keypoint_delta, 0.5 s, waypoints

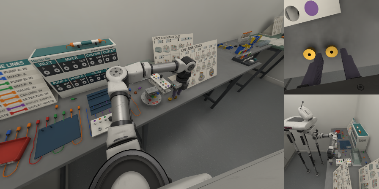R 235 467 457, 0 100 -1, 86 0 51, 34. Base. Camera 505, 0 71 70, 100 0 0

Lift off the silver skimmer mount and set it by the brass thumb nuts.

R454403497449499478551499524
